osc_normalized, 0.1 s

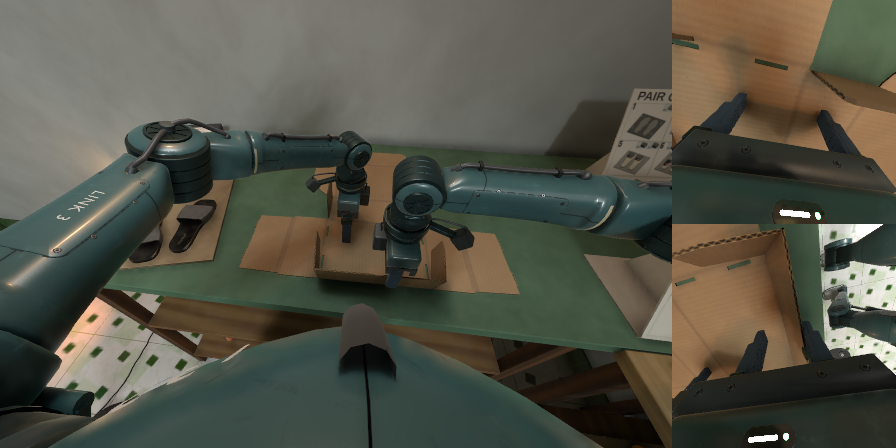R 370 -78 75, 3 -1 -100, -100 3 -3, 49. L 539 13 15, 0 0 -100, 100 -3 0, 99. Base. Head 5 48. Camera 107 7 487, 67 6 -74, 9 -100 0

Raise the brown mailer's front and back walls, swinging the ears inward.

[0.005, -0.001, -0.018, 0.002, 0.012, 0.005, 0.41, 0.000, 0.000, 0.000, 0.000, 0.000, 0.000, -0.82, 0.000, 0.000, 0.000, 0.000, 0.000]
